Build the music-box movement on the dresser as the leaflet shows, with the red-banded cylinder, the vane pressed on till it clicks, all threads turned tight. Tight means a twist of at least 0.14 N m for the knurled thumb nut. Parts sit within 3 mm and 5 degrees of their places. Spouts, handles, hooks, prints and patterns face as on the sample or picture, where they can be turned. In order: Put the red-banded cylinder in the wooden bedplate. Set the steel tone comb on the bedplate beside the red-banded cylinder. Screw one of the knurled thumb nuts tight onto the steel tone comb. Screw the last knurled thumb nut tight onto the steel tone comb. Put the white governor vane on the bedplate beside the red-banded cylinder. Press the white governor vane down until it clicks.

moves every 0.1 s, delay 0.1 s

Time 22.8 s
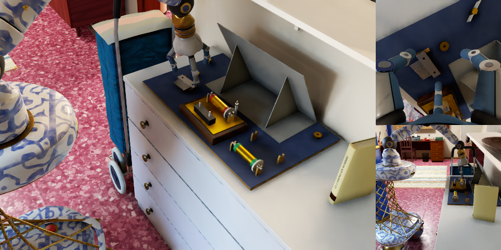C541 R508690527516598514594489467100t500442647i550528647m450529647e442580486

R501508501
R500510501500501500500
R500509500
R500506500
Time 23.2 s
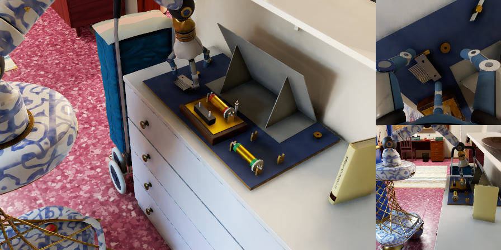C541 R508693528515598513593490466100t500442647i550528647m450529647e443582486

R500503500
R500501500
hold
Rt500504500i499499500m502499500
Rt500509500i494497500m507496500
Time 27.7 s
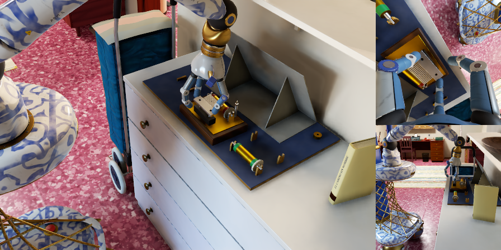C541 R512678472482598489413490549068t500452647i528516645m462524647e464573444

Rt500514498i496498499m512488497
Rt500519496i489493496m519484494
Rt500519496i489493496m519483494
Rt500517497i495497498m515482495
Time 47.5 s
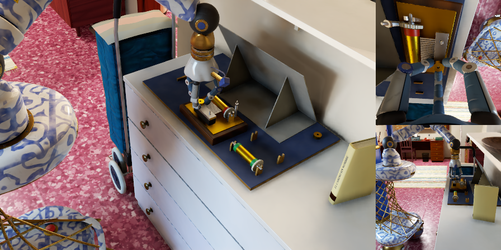C541 R513684481500600500401500486020t500481646i516508646m485509646e441582488

Rt500498500i502502500m498501500
R500500500500496500500i502502500
R499498499500478499500i502502500
R499496499500458499500
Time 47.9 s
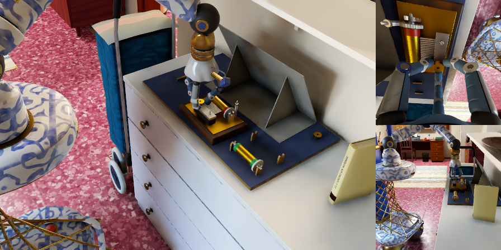C541 R513683481500600500404500473025t500479646i518510646m483510646e441581487

R500496499500448500500t500499500m499501500
R500497500499447500500
R500498500500447500500t500499500i500500501m498501500e504491489
R500499500500447500500i500501501
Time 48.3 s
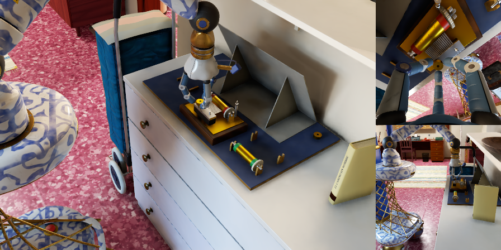C541 R513682480500600500452500412027t500479646i519510646m482511646e443576482

R501500500500447499500t500499500
R500500500500447499500
R500499500500447500500
R500499500500447500500
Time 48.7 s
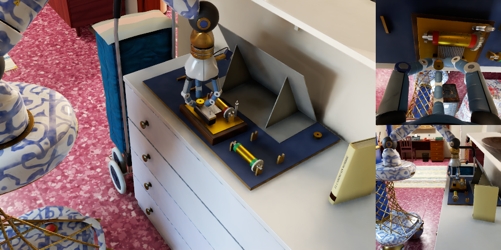C541 R513682481500600500530500405028t500478646i519511647m481511646e446572475

R500499500500447500500
R500500499500447500500
R501500500500447500500
R500500500500447500500
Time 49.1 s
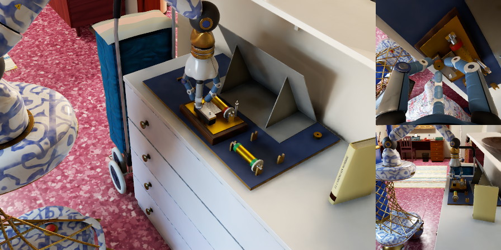C541 R513682481500600500590500456029t500478646i519511647m481511646e449570469

R500499500500447500500
R500499500500447499500
R500500499500447499500e505497488
R499500500500447500500
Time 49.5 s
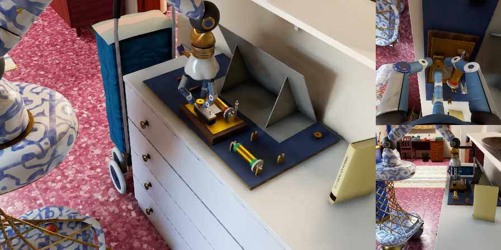C541 R513682481500600500597500525029t500478646i519511647m481511646e452568464

R500500500500447500500
R501499499500447500500
R500499500499447500500
R500500500499447499500
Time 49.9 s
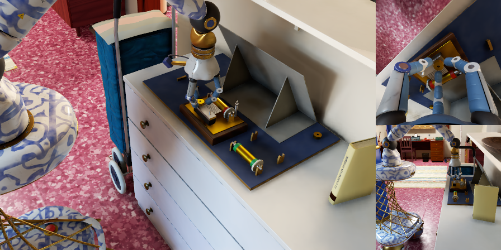C541 R513682480500600500540500592029t500478646i519511647m481511646e455568456

R500500500500447500500
R500499500500447500500
R500500500500448500500
R499500500500447500500
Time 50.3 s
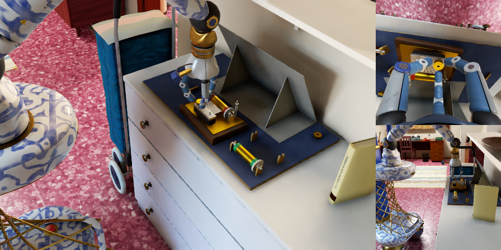C541 R513682481500600500471500596029t500478646i519511647m481511646e457568451

R500501499500447500500
R500502499500447499500
R500503500500447499500e506503489
R500502500500447500500t500502500i498498500m502499500
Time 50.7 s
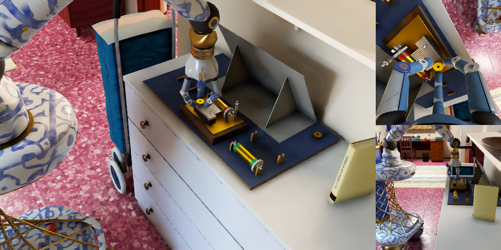C541 R513683480500600500407500536029t500478646i519511647m481511646e461569443

R500501500500447500500t500504500i496497500m504498500
R500501500500451500500t500504500i496497500
R499500500500470500500t500504500i496498500m504497500
Rt500501500i497499499m502498499
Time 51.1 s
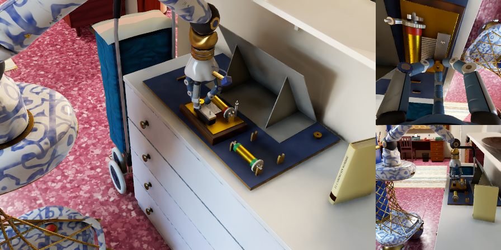C541 R513684481500600500404500471020t500481647i516509647m484509647e464571438

R500500500500499500500t500505498i492496496m507496497
R500500500t500510495i487492492m512493493
R500500500500504500500t500511494i486491492m514493492
R500499500500522500500
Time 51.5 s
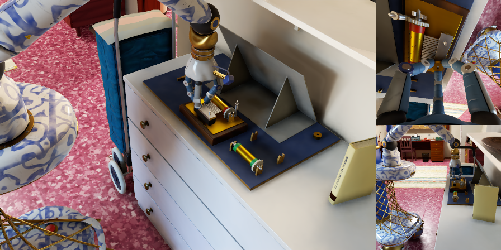C541 R513684480500600500405500470017t500483646i514508646m486508646e464572438

R500499501500542500500i487492493
R500499501500552500500t500510496m512492494
R501499500500553500500m511492494
R501499500500553500500
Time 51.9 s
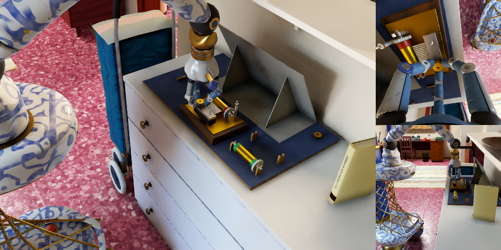C541 R513684481500600500409500541017t500483646i515507646m487509646e462570444

R500499500500553500500
R500500500500553500500
R500500500500553500500
R500499500501553500500
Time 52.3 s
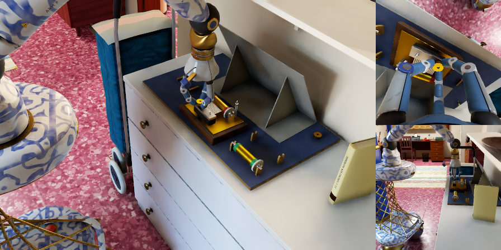C541 R513684481500600499457500590017t500483646i515507646m487509646e459569449

R500500500501553500500t500510495i485494492m511491493e492499517
R500500500500553501500
R500500500500553501500
R500500500500553500500
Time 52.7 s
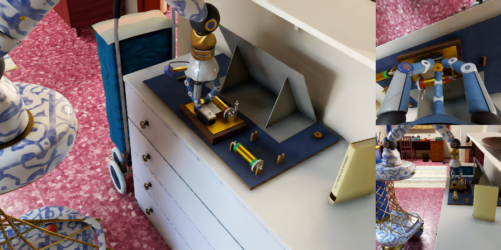C541 R513684481500600500545500589017t500483646i514508646m486508646e455568457

R499500500500553500500
R499500500500553501500
R500500500500553501500i487493493
R500500500500553500500
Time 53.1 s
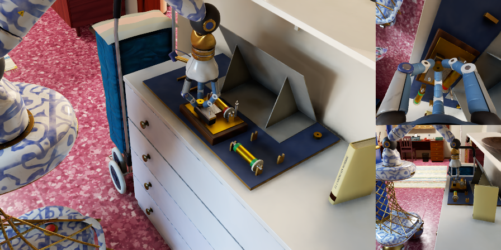C541 R513684481499600500596501529017t500483646i513508646m486508646e453569463

R499500500500553500500
R499500500500553500500
R499500500500553500500
R499500500501553500500e492506517
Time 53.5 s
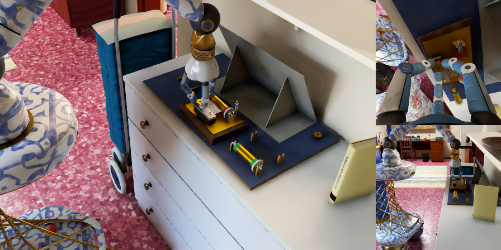C541 R513684481500600500587500451017t500483645i514508646m486508646e450571470

R499500500501553500500
R499500500500553501500
R499501500500553501500
R499500501500553500500
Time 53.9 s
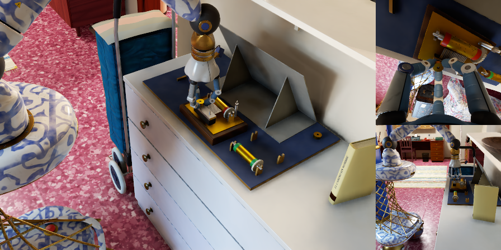C541 R513684480500600501525501403017t500483645i514508646m486509645e447574476

R499500501500553500500
R499501501500553501500
R500501500500553501500i487492492
R500501500500553500500
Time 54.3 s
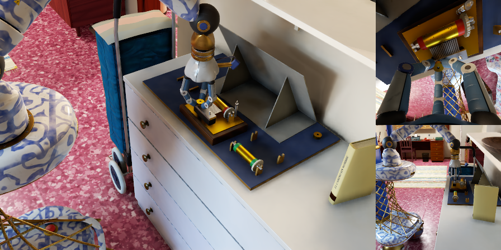C541 R513684480500600500456500410017t500483645i514508646m486509645e444576481

R499501500500553500500t500507497i490494495m509494495e492512515
R499501501500553501500t500502499i496498499m503498499
R500501501500550501500t500499500i500501500m499500500
R500501500500531500500i500502500m498500500
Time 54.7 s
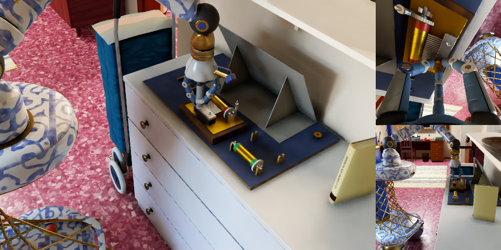C541 R513684481500600500403500477019t500482646i516507646m486510646e441582488

Rt500498500i501502500m498500500
R500501500500501500500t500498500i501502500m498501500
hold
R500500500500496500500i501503501
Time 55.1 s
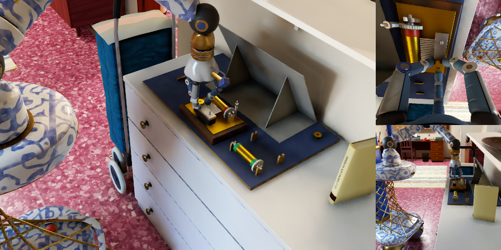C541 R513684481500600500401500486022t500480646i517508646m484510646e441583488

R500499500500478500500
R500497500500458500500t500501500
R500497499500448500500
R500497499500447499500
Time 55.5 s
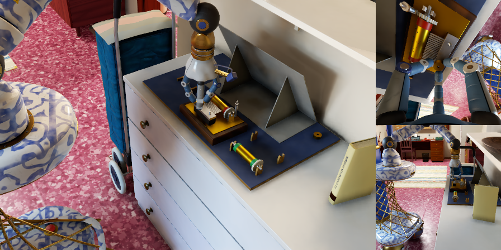C541 R513683481500600500422500438024t500480646i517511647m483511646e442579484

R500498500500447499500t500499500i501500500m499500500e504491490
R500499500500447500500t500498501i502500500m498500501
R500499500500447500500t500498501
R500499500500447499500i501501500m498501501
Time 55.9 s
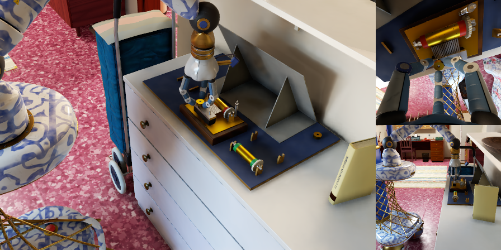C541 R513683481500600500480500402026t500479646i518510647m482511646e444576481

R500500500500447499500t500499500
R500500500500447500500t500499500
R500499500500447500500
R500499499500447500500
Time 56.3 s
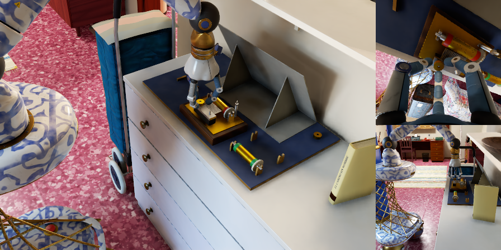C541 R513683481500600500557500418028t500478647i519511647m481511647e447572474

R500499499500447500500
R500499500500447499500
R500500500500447499500
R500500500499447500500
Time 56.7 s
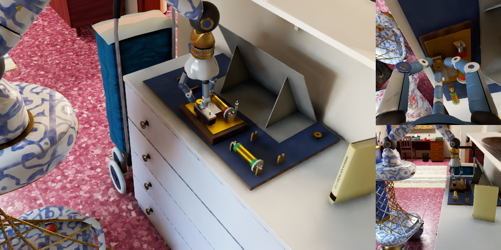C541 R513683481500600500600500495028t500478647i519511647m481511647e451569466

R500500500499447500500
R500500500500447500500e506498488
R500499499500447500500
R500499500500447500500
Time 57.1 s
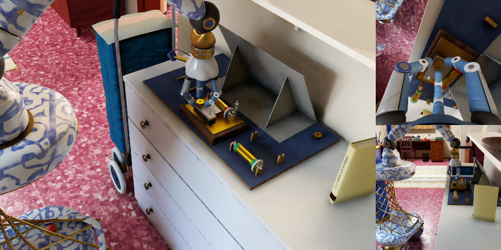C541 R513683481500600500579500561028t500478647i519511647m481511647e453568462

R500500500500447500500
R500500500500447500500
R500500500500447500500
R500499500500447499500
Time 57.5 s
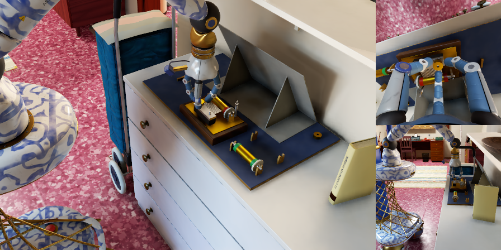C541 R513683481499600500500500600028t500478647i519511647m481511647e457568453

R500499500500448499500
R500500499500447500500
R500501499500447500500
R500502500500447500500
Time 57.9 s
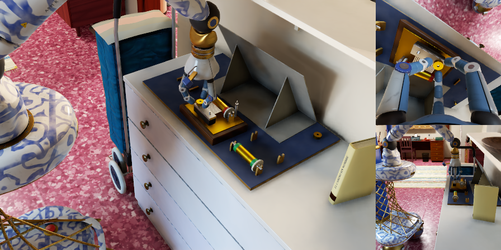C541 R513683481500600500428500570028t500478647i519511647m481511647e460568446

R500503500500447499500e506504489
R500503500500447499500t500503500i498498500m503498500
R499501500500447500500t500505500i496497500m505497500
R500500500500451500500t500505500i496497500
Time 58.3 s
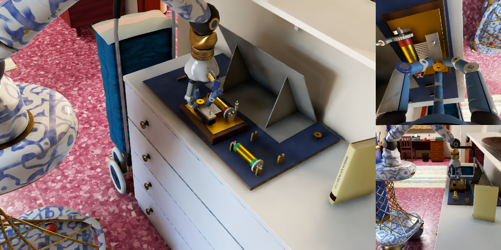C541 R513684481500600500400500506026t500479647i518511647m482511647e462570442

R500500500500470499500t500501500i499499500m501499500
R500500500500490499500t500504498i495497497m506496497
Rt500509496i489494494m512494494
R500500500500500500500t500512494i485491492m515492491
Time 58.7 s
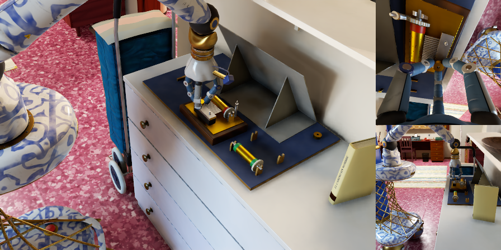C541 R513684481501600500405501469018t500483646i515509646m485508646e464571439

R500499500500504500500t500512494i485491491m516491490
R500500500500522501500t500512494i485491491m516491490
R500500500500541501500
R500500500500550500500i484491491
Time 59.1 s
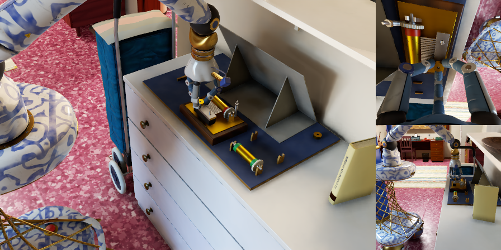C541 R513684481500600500400500492016t500484646i515508646m487508646e463571440

R499500500500552500500
R499500500500552500500
R500500500500552501500
R500500500500551501500
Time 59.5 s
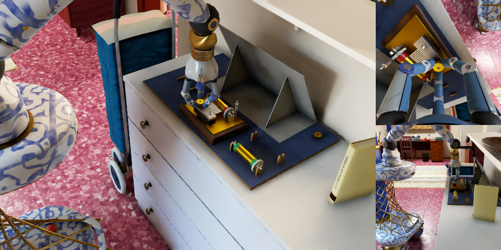C541 R513684481500600500430500572016t500484646i515508646m487508646e460569447

R499500500500551500500
R499500500500552500500
R499500500501552501500
R499500500501551501500e492500517
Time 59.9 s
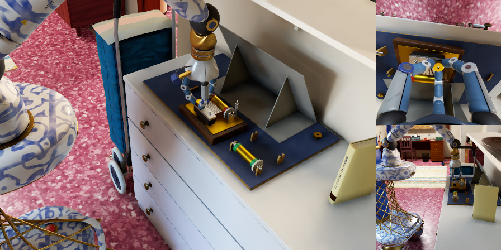C541 R513684481500600500501500600016t500484646i515508646m487508646e457569453

R499500500500551500500
R499500501500552500500
R499500501500552501500
R499500500500551501500i484493491m515490491
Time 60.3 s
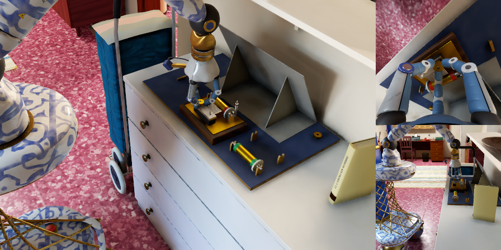C541 R513684480500600500572500570016t500484646i514508645m486508646e454569461

R499500500500551500500
R499500500500552500500
R499500501501552500500
R499500501501551500500
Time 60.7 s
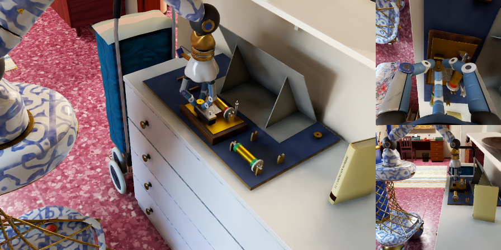C541 R513684480500600500600500509016t500484646i514508645m486508646e452570465

R500500501500551501500
R500501501500552501500
R499501501500552500500
R499501500500552500500
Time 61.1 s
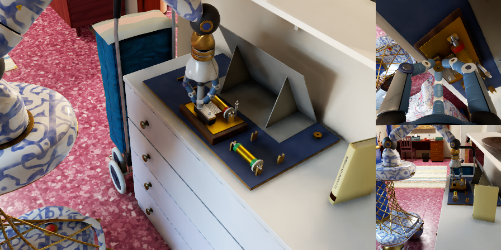C541 R513684481500600500570500429016t500484646i514508646m487509646e448572473

R500501500500551500500
R500501500500551500500e492508516
R500501500500552500500
R500501500500552500500m514488491
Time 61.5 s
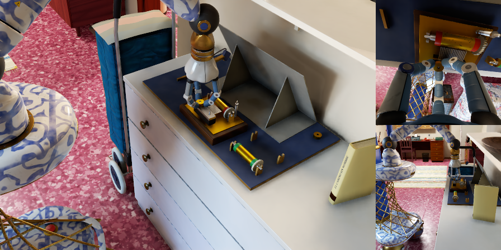C541 R513684481500600500500500400017t500484646i516507646m487510646e445575479

R500501500501552501500
R500501500500552501500i481496491m512486491
R499501500500549500500i481499491m511483491
R499500500500537500500i480501492m510482491e494509511
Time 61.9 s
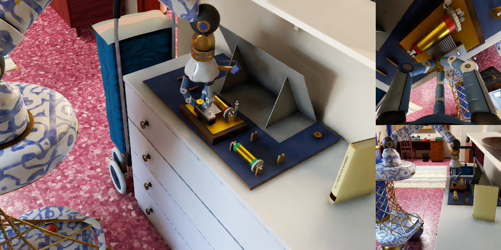C541 R513684481501600500430500428017t500484646i516504645m490514645e443579484

R499500500500525500500t500513494i481501492m508479491
R500500500500498500500i482502493m508477491
Ri483503493m507475490
hold
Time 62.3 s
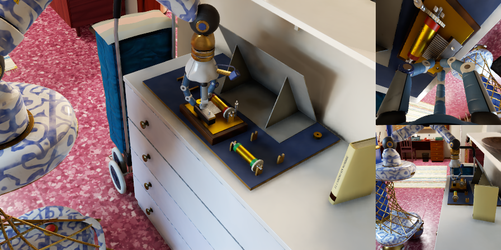C541 R513684480500600500423500437016t500483646i513505644m489514646e442580485

Ri487498494
Ri491495495
Rt500516492i490494495m509475489
R499501503500506500500t500517491i489493494m510475488
R499502504500513500500t500516492
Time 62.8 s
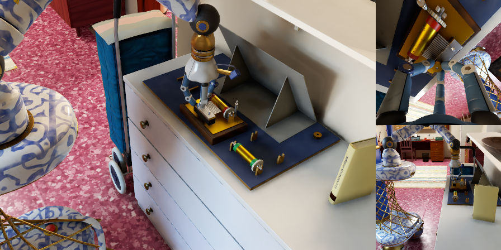C541 R513684480500600500421500439016t500483646i510510644m489513646e442580485

R499502505500517500500i489494494
R499502504500518500500
R500502502500514500500
R500500500500493500500
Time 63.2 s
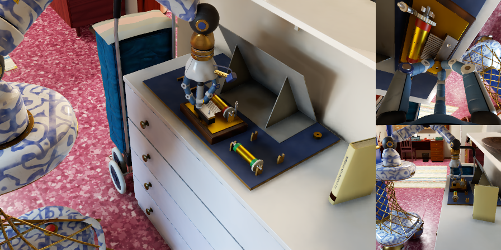C541 R513684481500600499409500459016t500482647i511508644m492514645e441582487

hold
hold
hold
Ri489495495m507475489
R500500500500497500500t501515492i492496496m505478491
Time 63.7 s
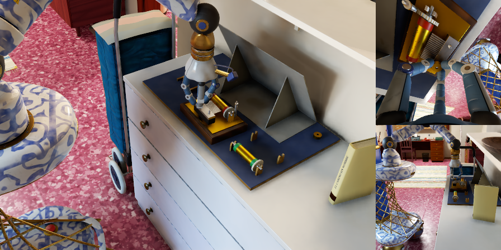C541 R513684481500600499413499450016t500482647i511508644m491513645e442581486

R500500500500492500500t501514493i493497497m504479492
R500500501500489500500i495498498m504481493
R500500501501487500500t500513494i496498499m504482494
R500500501501490500500t500507497i498499499m504494497
